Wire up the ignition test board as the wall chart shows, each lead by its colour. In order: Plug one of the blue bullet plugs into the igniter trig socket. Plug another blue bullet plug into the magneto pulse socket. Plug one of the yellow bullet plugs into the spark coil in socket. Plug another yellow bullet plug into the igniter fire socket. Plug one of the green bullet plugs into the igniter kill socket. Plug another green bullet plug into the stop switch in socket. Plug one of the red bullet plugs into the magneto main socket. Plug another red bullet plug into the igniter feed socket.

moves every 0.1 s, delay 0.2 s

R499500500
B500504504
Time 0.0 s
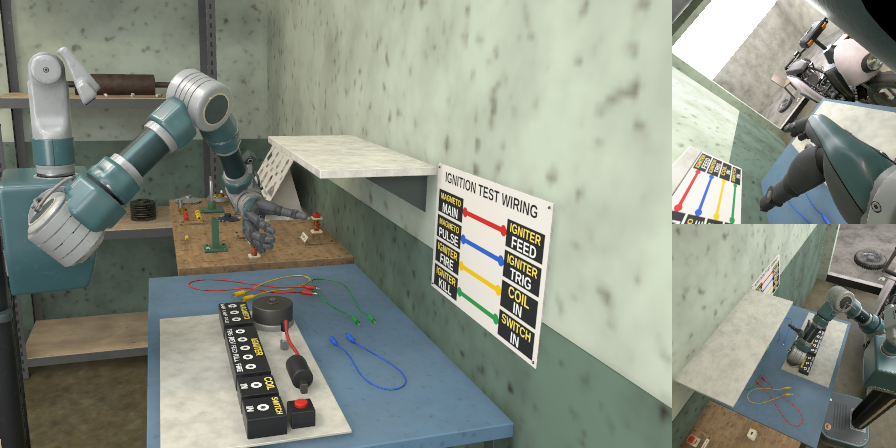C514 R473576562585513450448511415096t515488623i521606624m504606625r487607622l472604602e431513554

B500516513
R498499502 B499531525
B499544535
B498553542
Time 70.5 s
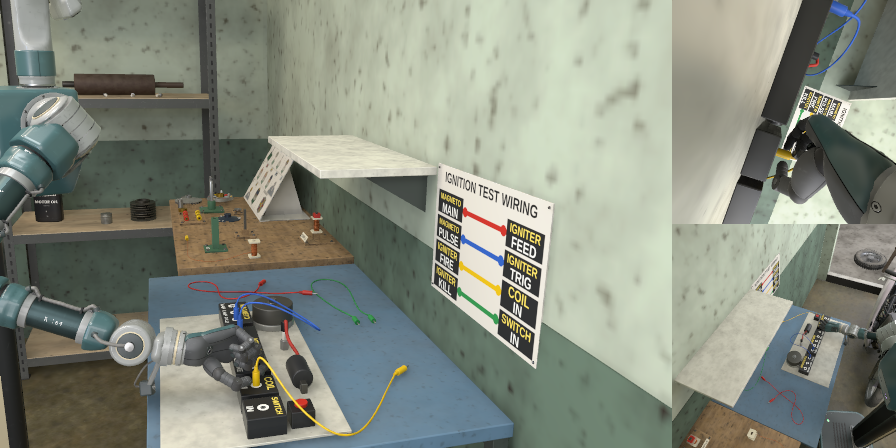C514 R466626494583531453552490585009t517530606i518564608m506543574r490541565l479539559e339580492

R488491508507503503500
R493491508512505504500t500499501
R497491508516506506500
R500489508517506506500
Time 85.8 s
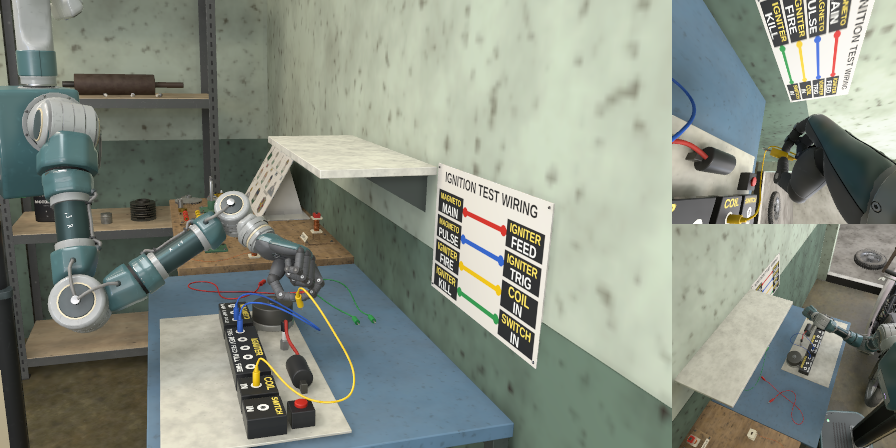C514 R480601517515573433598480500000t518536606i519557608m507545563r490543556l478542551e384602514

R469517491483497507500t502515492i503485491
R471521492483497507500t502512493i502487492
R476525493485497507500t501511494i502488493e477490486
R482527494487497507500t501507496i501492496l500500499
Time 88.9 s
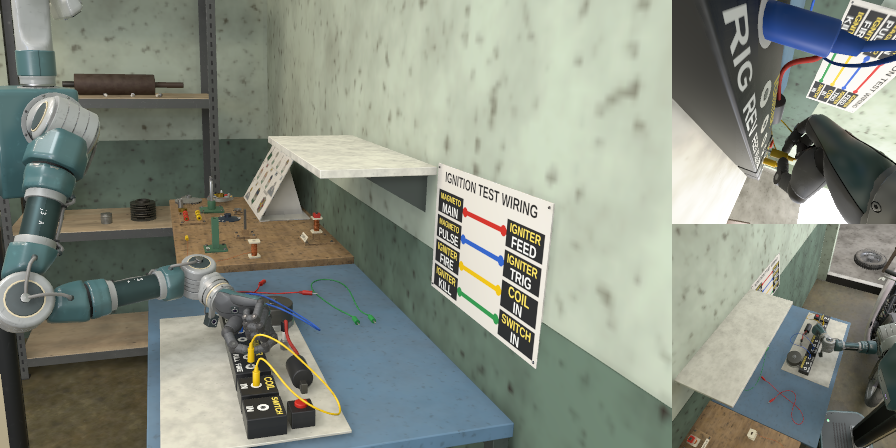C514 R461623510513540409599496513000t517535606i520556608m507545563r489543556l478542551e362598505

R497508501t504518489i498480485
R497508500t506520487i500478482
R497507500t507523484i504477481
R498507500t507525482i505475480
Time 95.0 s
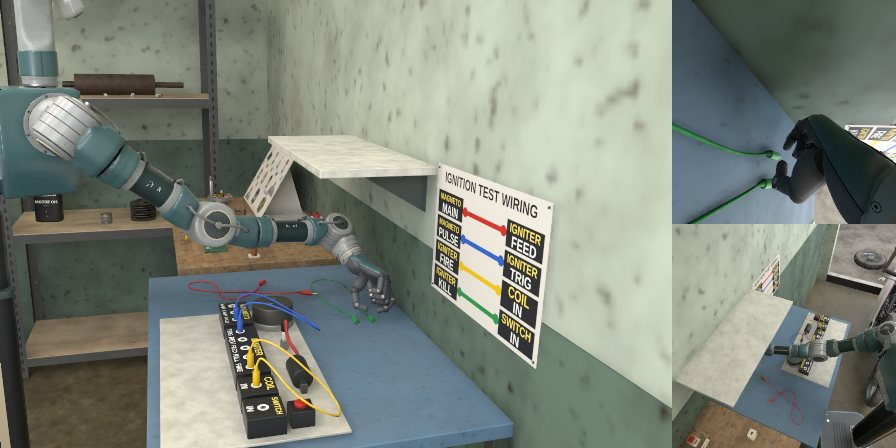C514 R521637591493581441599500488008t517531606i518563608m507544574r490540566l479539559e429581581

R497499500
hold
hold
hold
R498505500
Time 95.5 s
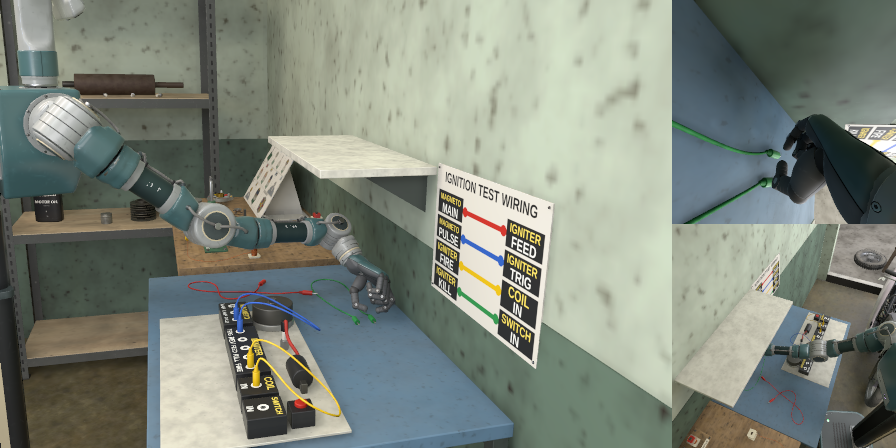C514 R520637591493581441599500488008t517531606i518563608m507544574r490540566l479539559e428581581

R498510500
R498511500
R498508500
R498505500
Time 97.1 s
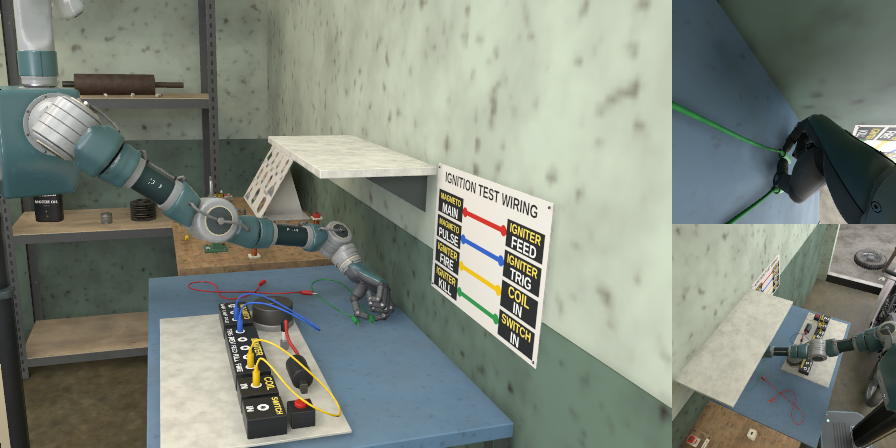C514 R521642591493581441599499488002t517534606i518559607m507544574r490540565l479539559e429579582

Rt501510495i502490495m500500497r500500497l501501498
Rm500500497l501501498
Ri502489495m500500497r500500497l501501498
Rm500500497l500500498
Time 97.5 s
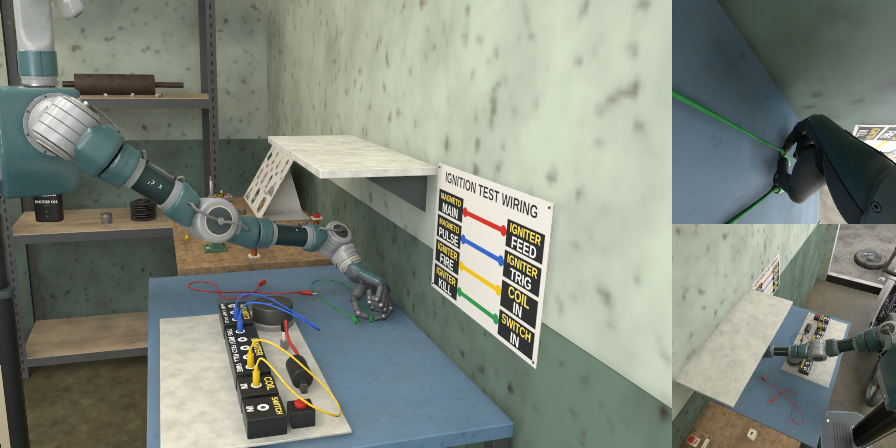C514 R521642591493581441599499488001t518535605i519558607m507544569r490540561l479540555e429579582

Rm500500497r500501497l500500498
hold
R496501500m500500497r500501498l500501498
R496493500500501500500
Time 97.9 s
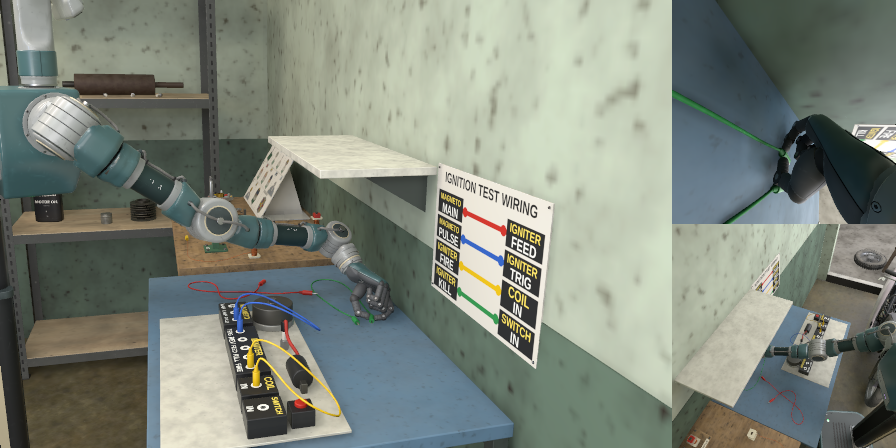C514 R521641591494581441599499488001t518535605i520558608m507544565r490541558l479540553e429579582

R497483498499503499500
R499476492498507496500t501508497i500491495m500501499r499501499l500501499
R500475485497511493500t501504498i499494496
R499477478497514490500t501503499i499495497r500501499
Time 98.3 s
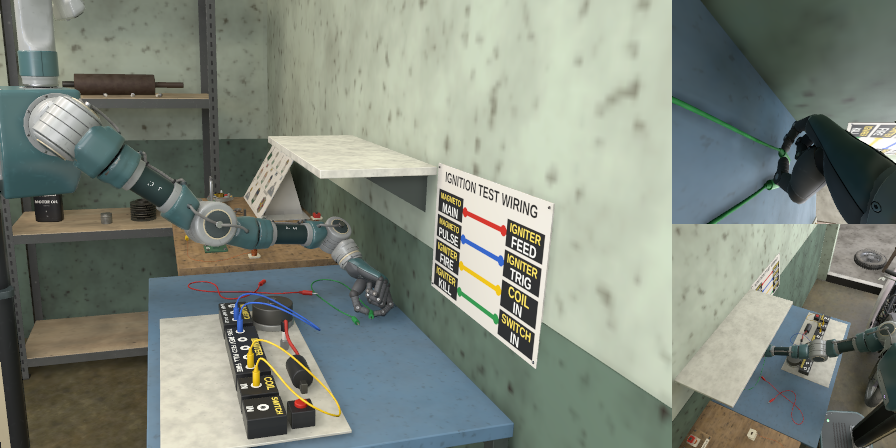C514 R520636590493580441598496483001t517535605i520558608m507544563r490542557l478542551e429581581

R498479474497515489500r500501499
R495482471497514488500t501505498
R494482472497514488500t500504498
R491482472497514487500t500505498i501495497
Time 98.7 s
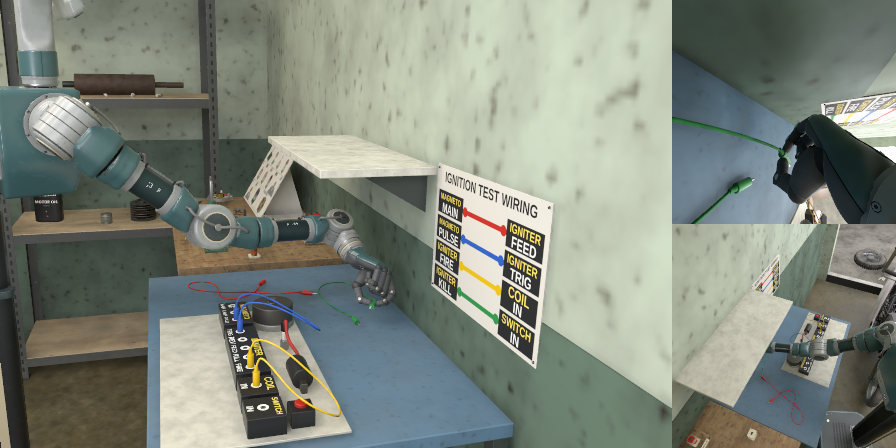C514 R521627579493580440591480463002t518535606i518558608m507545562r490543556l478542551e428583576

R490482472497513486500t500504498
R487483472497512486500t500505498
R486482472498512485500t500506497i501494496
R483482474499511485500t500505498i501495497
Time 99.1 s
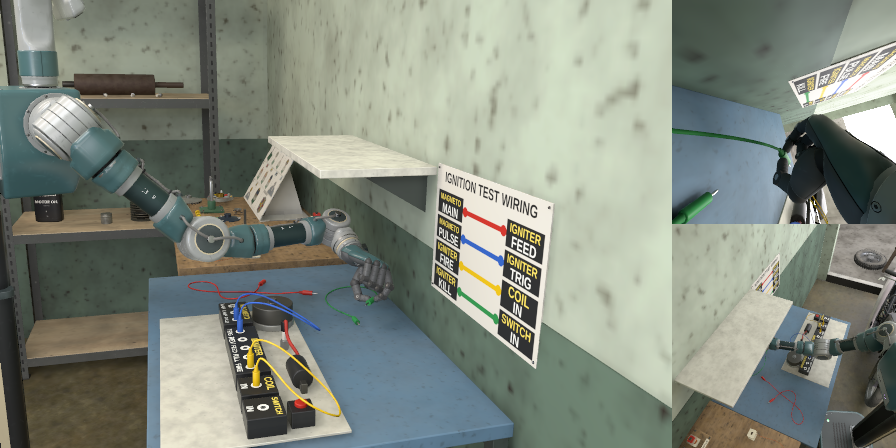C514 R518620567498579439576462448002t518534606i518558608m507545562r490543556l478542551e426588569

R481483474499510484500t500506498i501494497
R480484475499509484500t501507497i502493496
R478484475499509484500t501508496i502492495
R476485476500509483500t501509495i502490494
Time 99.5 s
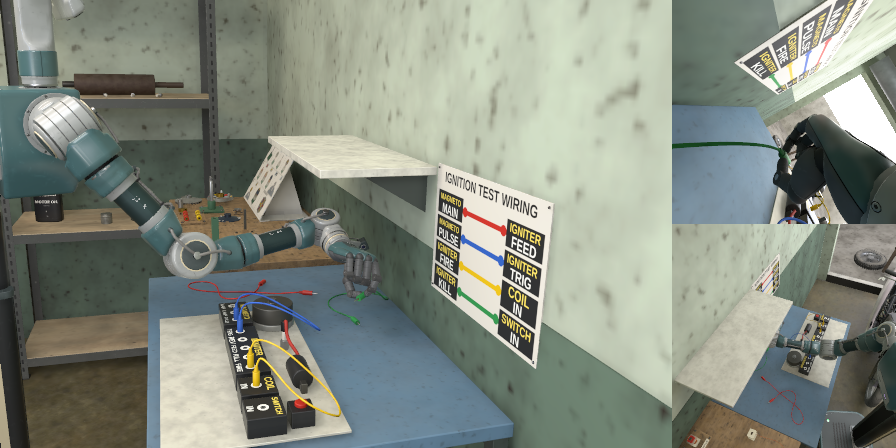C514 R511613555508579439557446438002t518535606i519558608m507545562r490543556l478542551e420595560

R475486478501508483500t501510495
R474488479502507483500e476515487
R472489479503506483500t501511495i502488493e472516492
R471491481503505483500e468516498
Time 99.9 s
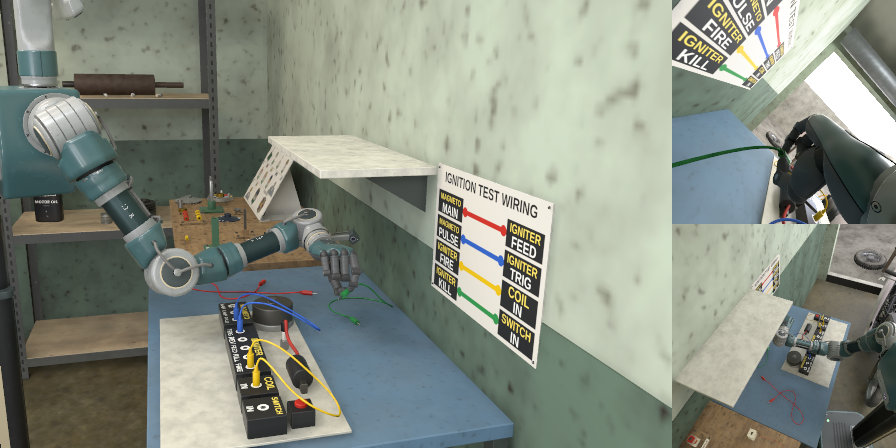C514 R502607545521577440534437430002t518535606i519558608m507545562r490543556l478542551e411601552

R470492481504505482500e468515498
R470495482505505482500
R470497483505505483500t502509496i495491494
R470498484506504483500t503507497i495492494e470507484
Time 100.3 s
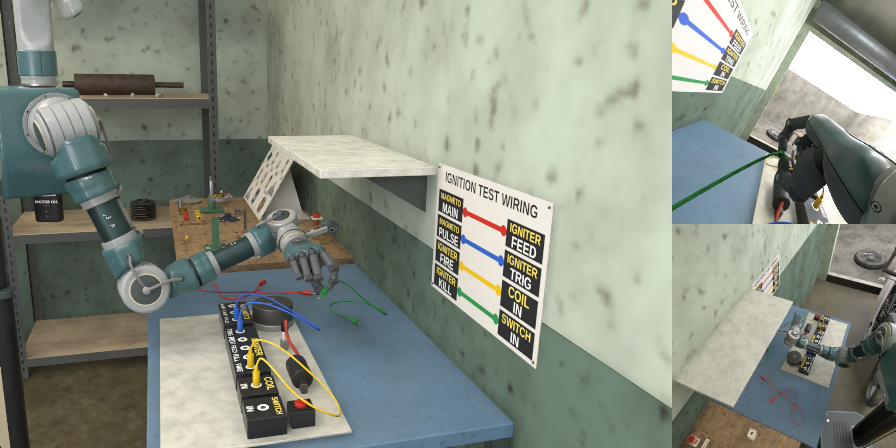C514 R491604536536575444512437423000t516536605i526556607m507545562r490543556l478542551e397608549

R469501486507503483500t503503499i496495496e469506482
R469503487508503483500t503504499i500495497e467506485
R470505488509503484500e465505491
R471507489510502485500e464503494
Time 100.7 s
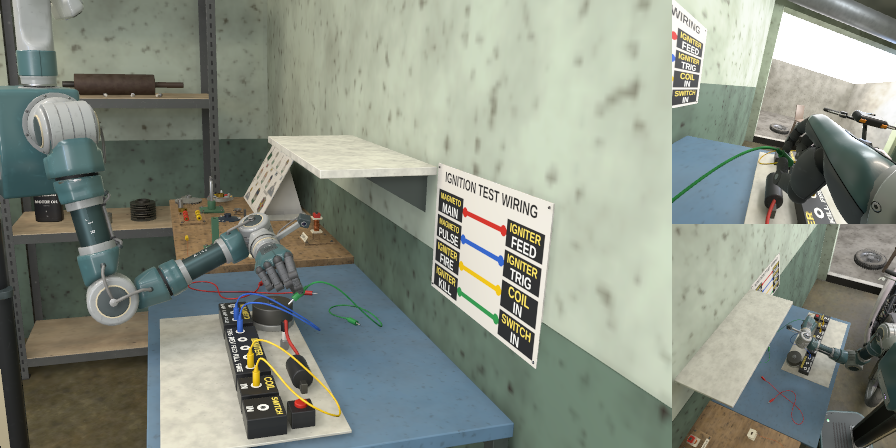C514 R481603530550571450496444417001t519535606i519557607m507545562r490543556l478542551e387610543

R472510490511502485500e463501493
R473512490511502485500e466498483
R475514491512502486500e470494472
R477517492513502486500e473491467
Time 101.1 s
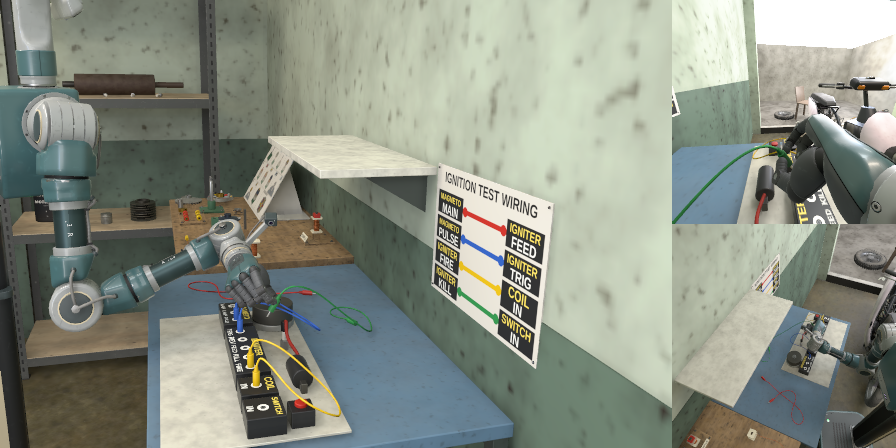C514 R469607525564565460483461409002t519534607i519557608m507545562r490543556l478542551e371612539

R479519494513501487500e475489469
R484521496512501488500t500506497e478489474
R488521497512501490500e483490480
R492518498510501493500e489492485
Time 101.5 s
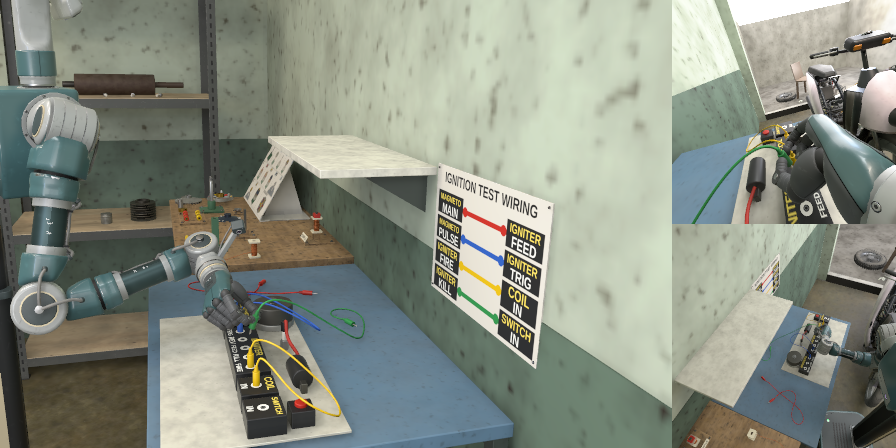C514 R460616522577558472476486404002t519534607i518557608m507545562r490543556l478542551e358607523

R496513500507501495500e494495490
R498507501504500497500
R499502501
hold
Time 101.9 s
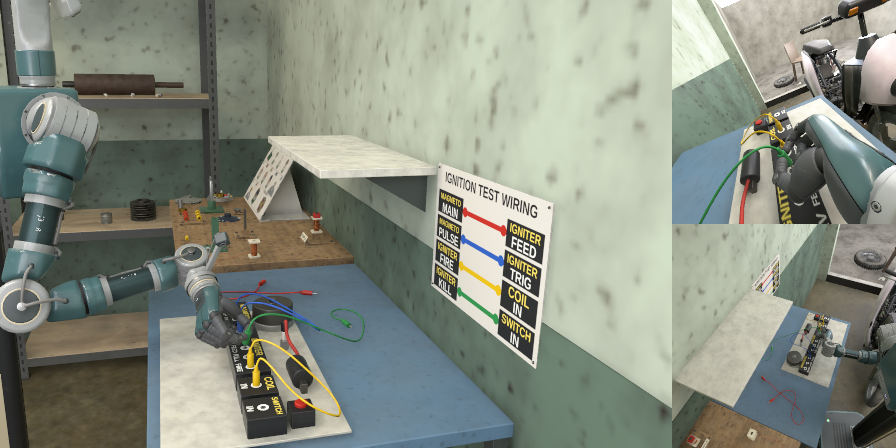C514 R459621521581554478474500403002t519534607i518557608m507545562r490543556l478542551e354605519

hold
hold
hold
R501500501
R502500501
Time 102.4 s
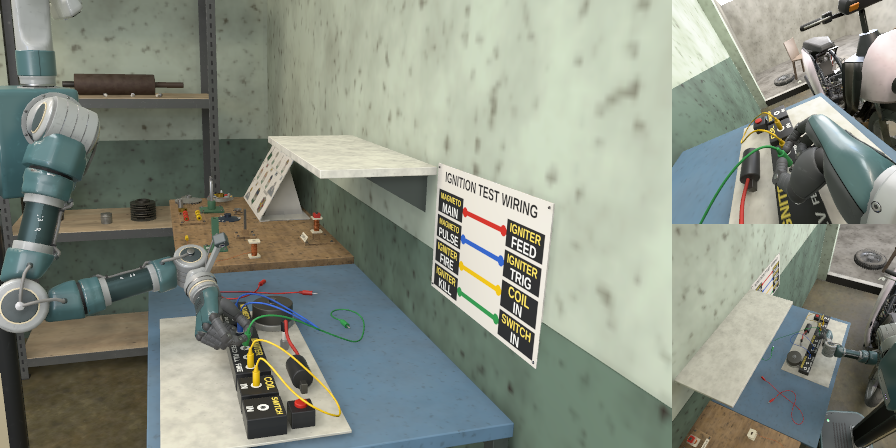C514 R459621521581555479475500403002t519534607i518557608m507545562r490543556l478542551e354605519

Rt499505498
hold
hold
hold
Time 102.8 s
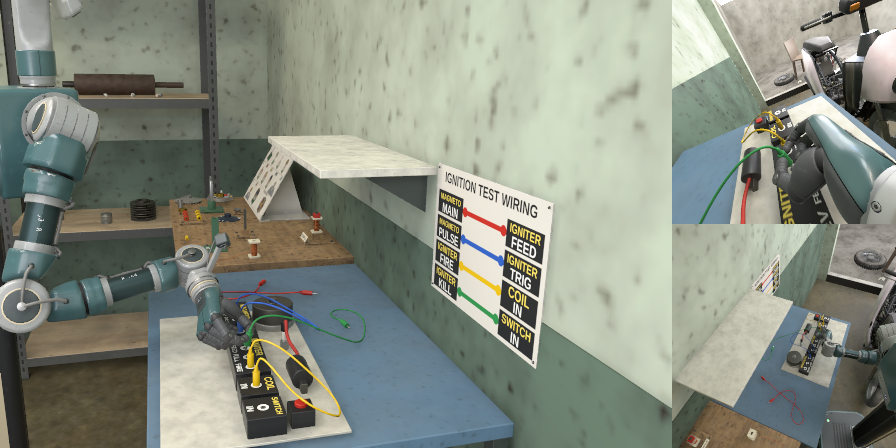C514 R459622521581555479475500403002t518534607i518557608m507545562r490543556l478542551e355605519

hold
R500502500497499498500
R502504499494497496500
R502506500494497496500
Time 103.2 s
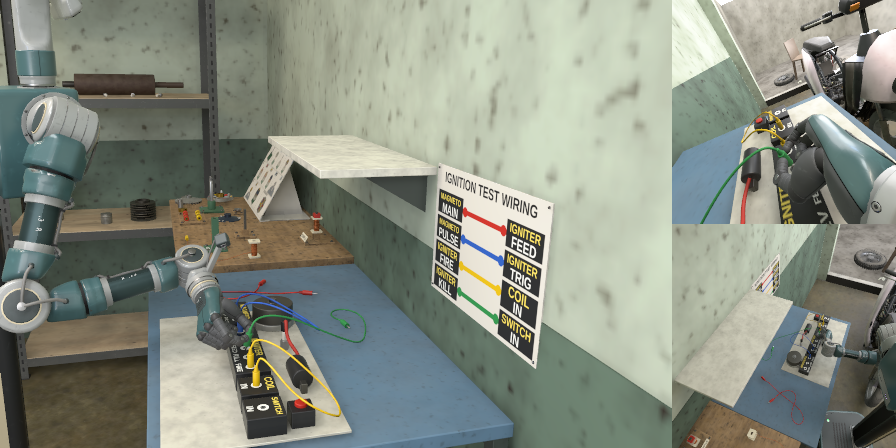C514 R459622521582553478475499403002t518534607i518557608m507545562r490543556l478542551e354605519

R500505500
R498504501499500499500
R497503501499500499500
R496502502
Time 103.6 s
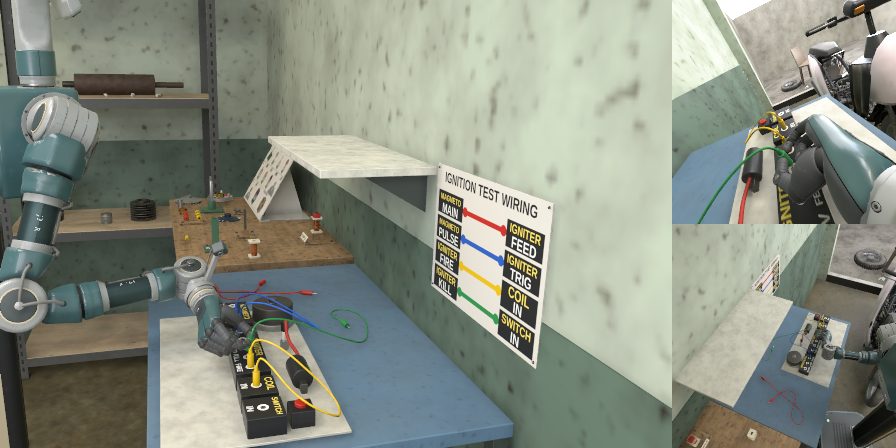C514 R460624521584549478478495403002t518534607i518557608m507545562r490543556l478542551e354604518

R496502502
R497501501
hold
Rt500507496i501494496
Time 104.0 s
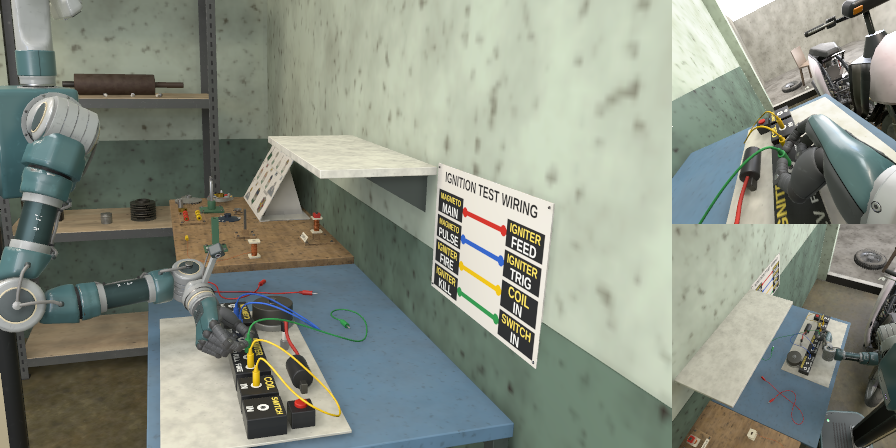C514 R459625521585548478478494403002t518534607i518557608m507545562r490543556l478542551e352604518

Rt500508496i501493496
Rt500511494i502490494
Rt501514492i503488492
R499501500t501517491i503486491
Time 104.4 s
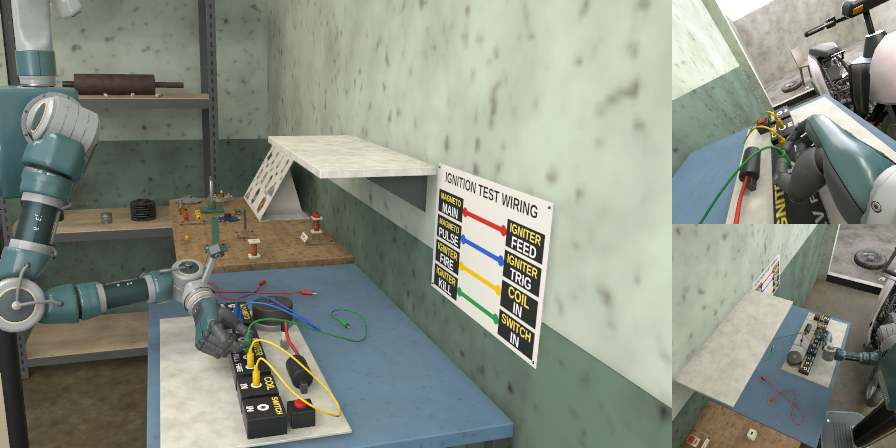C514 R459625521585548478478494403002t518534607i518557608m507545562r490543556l478542551e352604518

R499502500t501519489i503484489
Rt501517491i503485491
R499502500t500518489i503484489
R499503500t501520487i503482488
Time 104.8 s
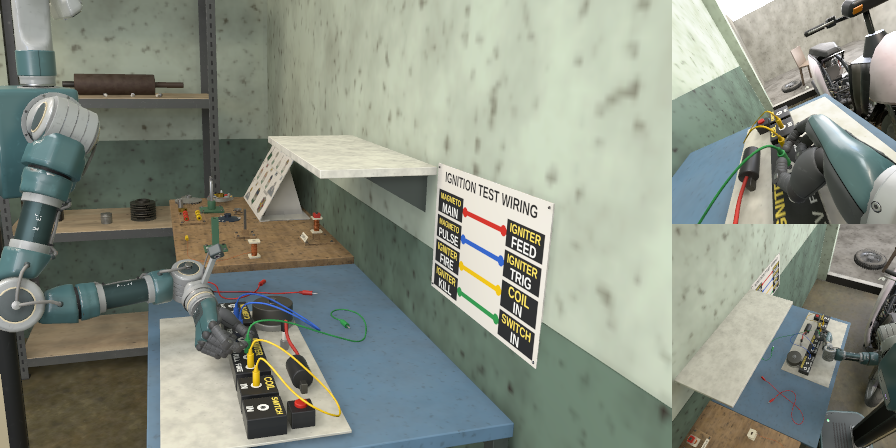C514 R459625521585548478478494403001t519535607i520557608m507545562r490543556l478542551e352604518

R499504500
R499505501
R500504501t500520487
R500504501e502499497
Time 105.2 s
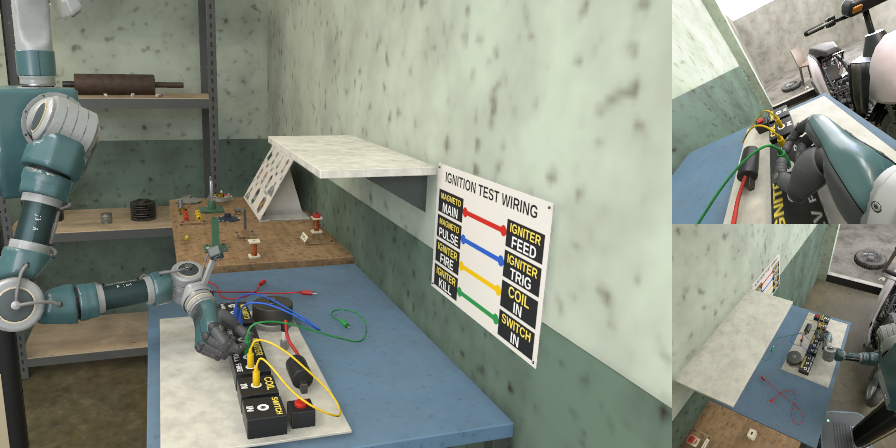C514 R459626521585548478478494403001t520534607i519557607m507545562r490543556l478542551e352604518

hold
hold
R500500501500500500500
hold
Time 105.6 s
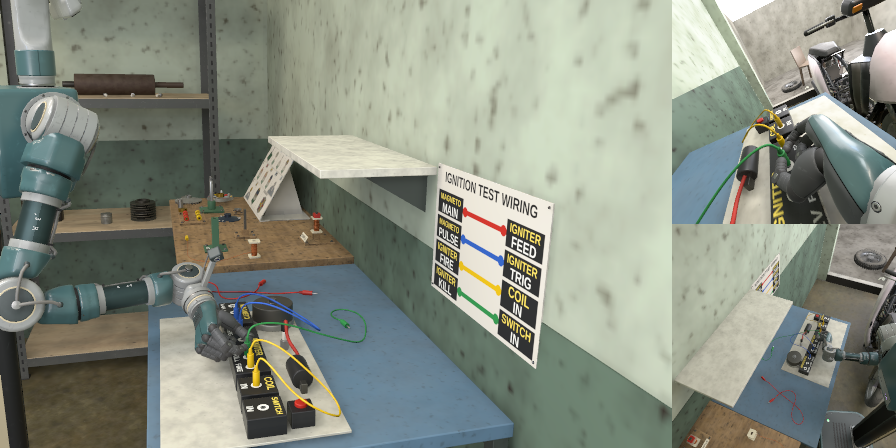C514 R459626521585548477477494403001t520534607i519557607m507545562r490543556l478542551e353604518

hold
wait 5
Ri504483489
Rt500510494i502491495
Rt500499500i500499500
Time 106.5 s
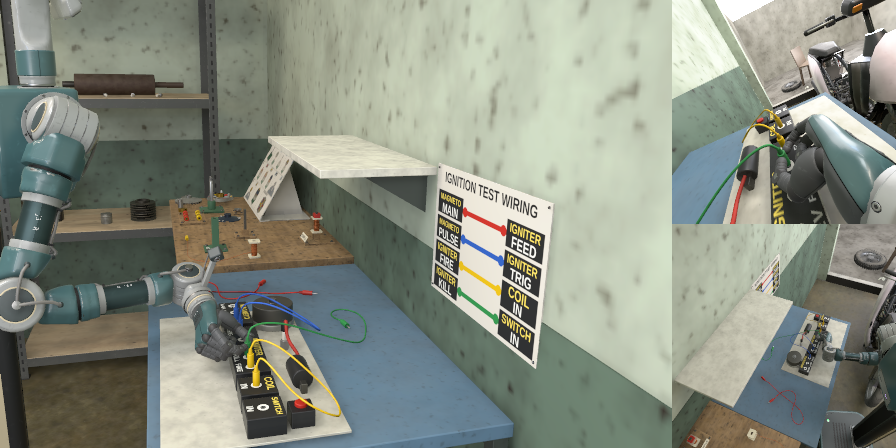C514 R459626521585548477477494403001t519534607i519557607m507545562r490543556l478542551e352604518

Ri500501500
Rt500498500i499502500
Rt500498500i500503500
Rt500497500i500503500
Rt500497500
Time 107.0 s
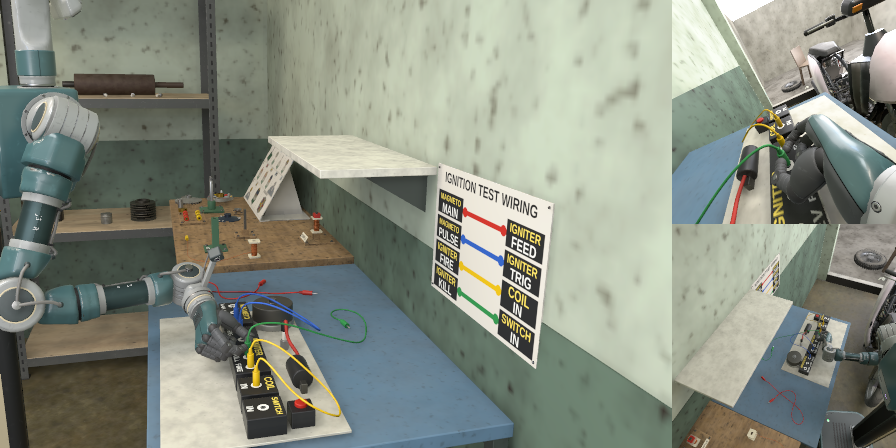C514 R459626521585548478477494403004t520533607i518558608m507545562r490543556l478542551e352604518

Rt499499500i499502500m500499505r500499502l500499501
R499498501i499502500m500499506r500498506l501498505
R499497501t498501499m500500506r500499505l500498503
R500495501500500501500m500500506r500499503l501498505
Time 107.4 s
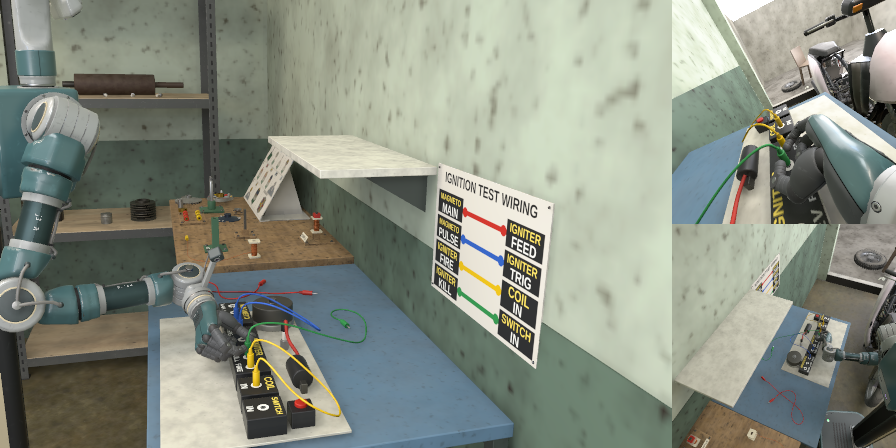C514 R459626521585548478478494403008t519530607i518561608m507544565r490542557l478542551e352604518

R501492501m500500505r500498503l500499504
R501492501m499500502r500498503
Rm499500502r500499503
Rl501500502
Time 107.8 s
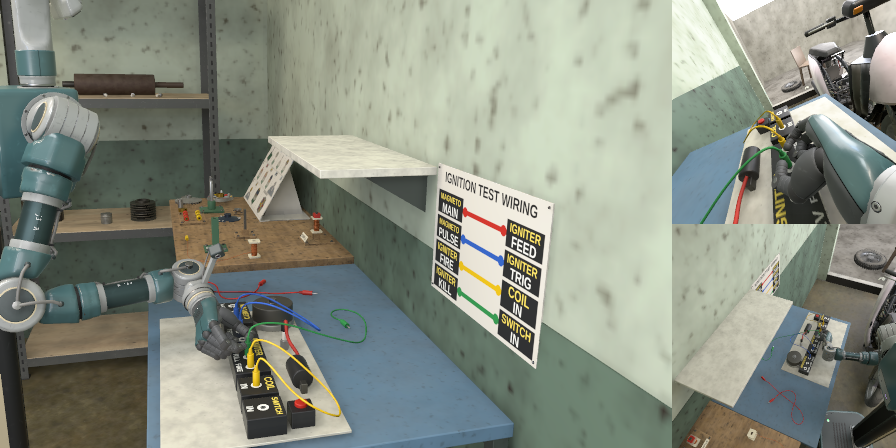C514 R459624521584549478478494403007t518531606i518563608m507544572r490540562l479539557e353604518

hold
Rm500500501r500501501
R499499501r500501501
R500497500r500501501
Rt500505500i501495500
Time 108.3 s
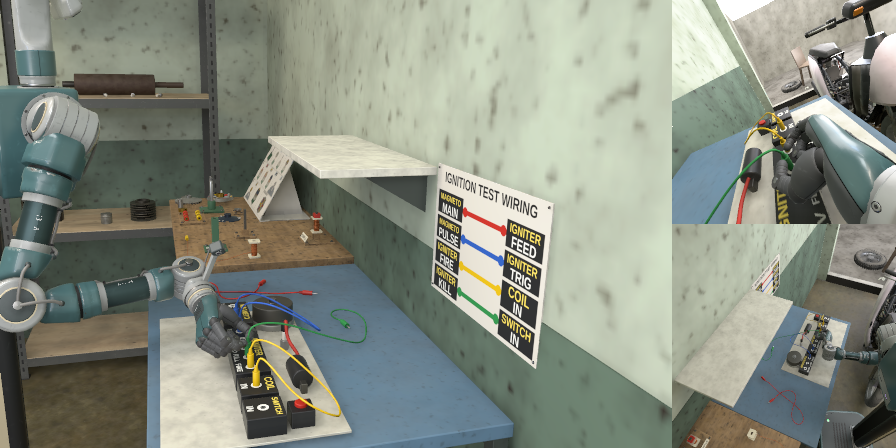C514 R459623521584549478478494403007t517531606i518563608m506544574r490540565l479539560e353604518

hold
Ri501495500
Rt500499500i500499500
Rt501504497i501493497m500500499r500500499l500500499
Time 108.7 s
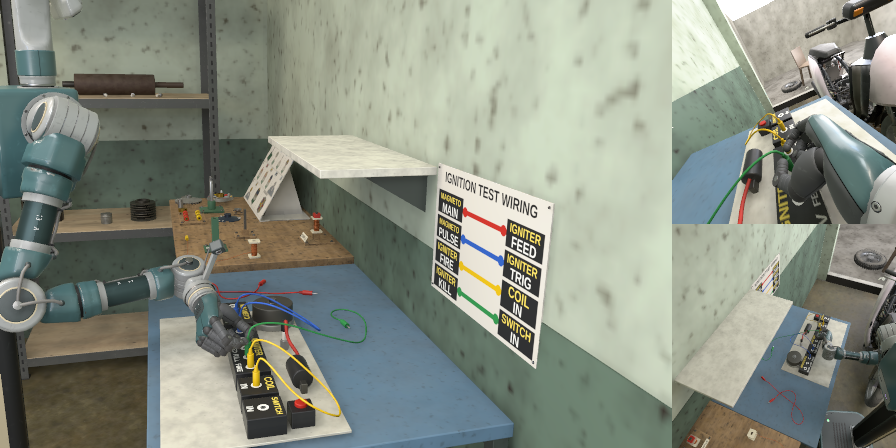C514 R459623521584549478478494403002t518534606i518559608m506544574r490540566l479539560e353604518

Rt502513492i503486491m500500497r500500497l500500497
Rt503520487i504481486
Rt501516491i503486491m500500497r500500497l501500497
R499501501t500513493i502489494m500500497r500500497l501501497
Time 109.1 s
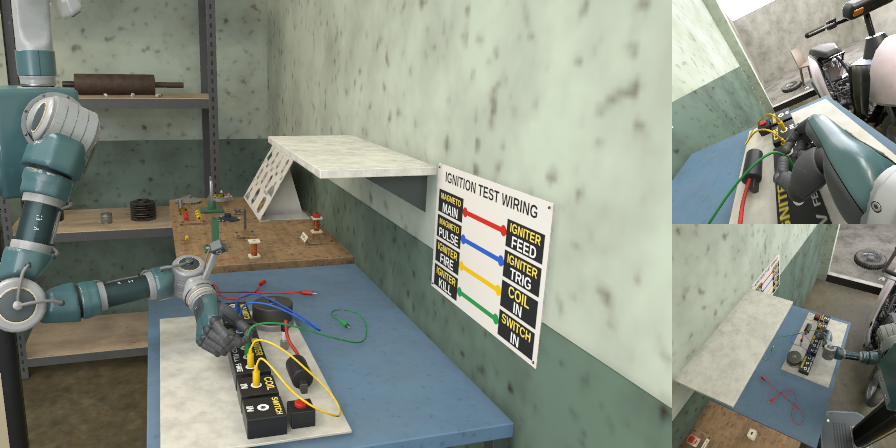C514 R459623521584549478478494403000t519537605i519554606m506544572r490540564l479539557e353604518

R499503501t500511494i502490495m500500497r500500497
R499505502t500509496i501491496m500500497r500500497l500500498
R498507502t499506497i500493497m500500497r500500497l500500498
R498508502t499504499i501495498m500500497l500500498
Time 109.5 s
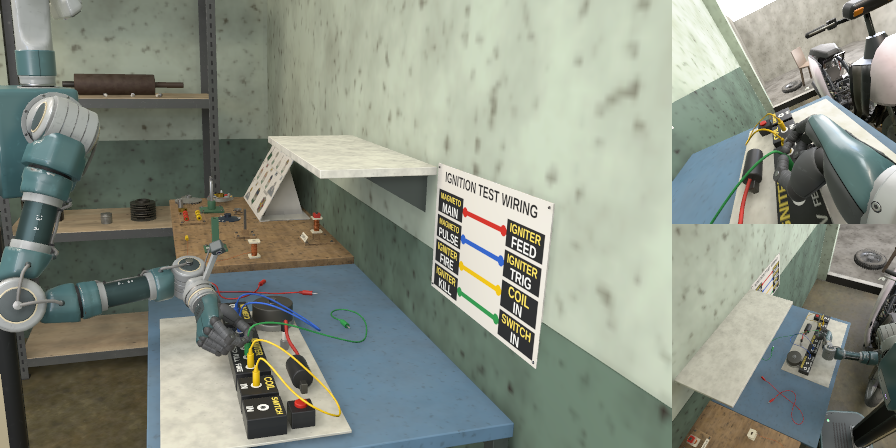C514 R459623521585548477478494403000t519538605i519555607m506544568r490540560l479540554e353604518

R498510502t499502499i501496498m500500497r500501498l500501498
R499511502t499501500i501497499m500501498
R499511501i500498499m500501500r499502500l500501500
R499511501i500498500m500500502r499501501l500500501
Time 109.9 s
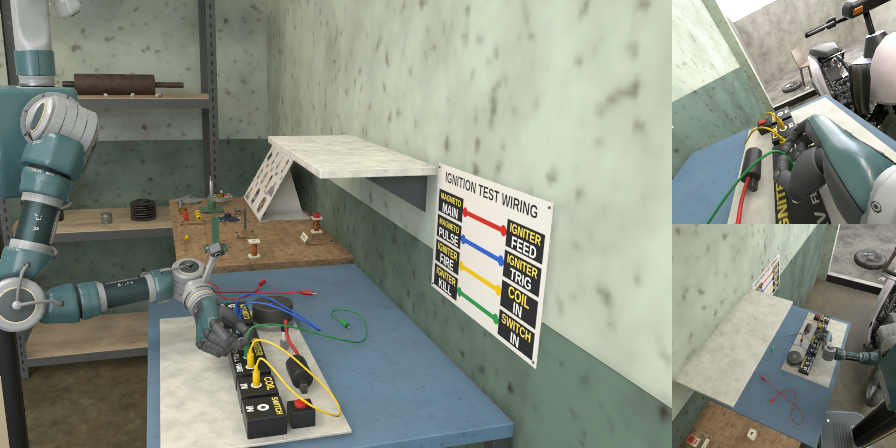C514 R459624521585548477478494403000t519538605i519555607m506544564r490541557l479541552e353604518

R498513501i500497500r500501502l500500502
R498515502t498504499i500495499r500501500l500500501
R498517502i500494498m500500498r500501499l500500499e500500499
R498519502t499505499r500501498l500501498
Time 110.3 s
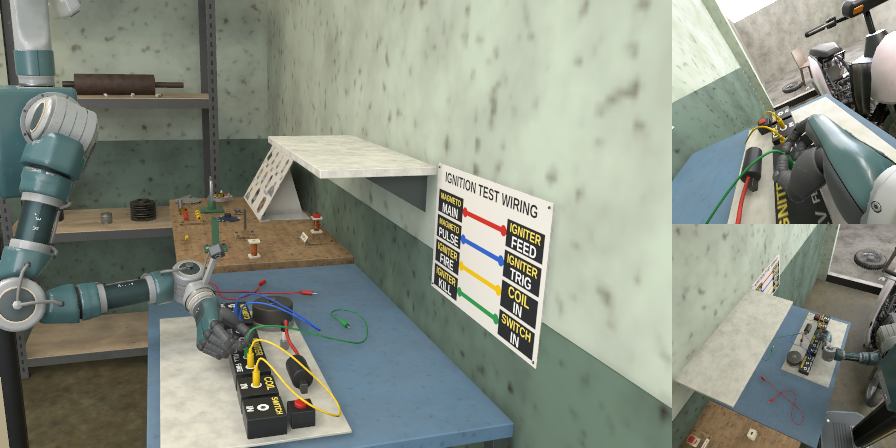C514 R460625521585547477478494403000t520537605i519555606m506544566r490542559l478541554e353604518

R501501501500500500500m500501498
Rt499506499m500501499r500500498
Rt499506498i501494498m500501499
hold
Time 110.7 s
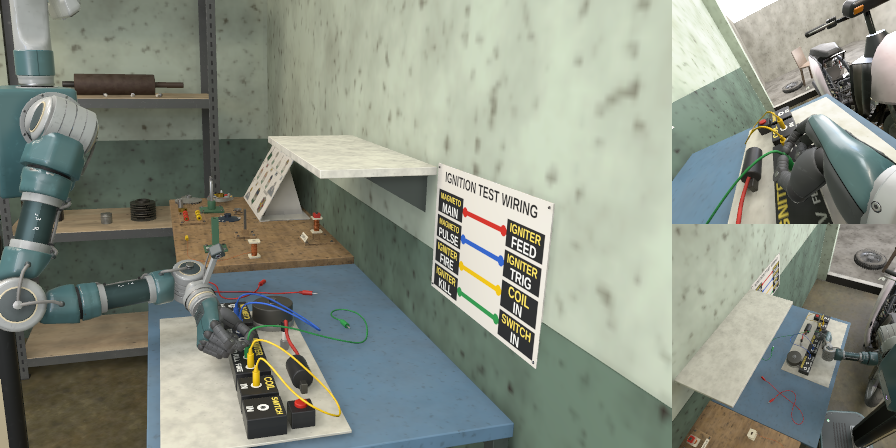C514 R460624521585547477478494403000t519538605i519554607m506545564r490543557l478542552e353604518

Rl500500499
hold
Rt499504499i501496498r500501500
R500501501t499502500i500497499l501500500
R500500501i500498499m500499501r500500501l501500501
Rt499501500m500499502r500499502l501499502
Ri500498500m500499504r500499503l501499503
